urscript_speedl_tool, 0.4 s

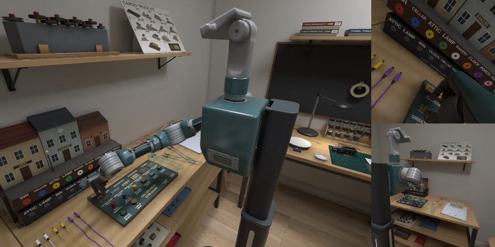R -362 615 604, 0 100 0, -83 0 55, 11, tips 15 29 125, 15 65 126, 6 44 74, -10 40 66, -22 39 59. Base. Camera 680, 1 40 91, 100 -2 0

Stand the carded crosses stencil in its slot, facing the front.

speedl(in_tool([-0.001, 0.000, -0.010, 0.00, 0.00, 0.00]), a=5)
rq_move(227)
set_thumb([0.000, 0.000, 0.000])
set_index([0.000, 0.000, 0.000])
set_middle([0.000, 0.000, 0.000])
set_ring([0.000, 0.000, 0.000])
set_little([0.000, 0.000, 0.000])
set_base([0.000, 0.000, 0.000])
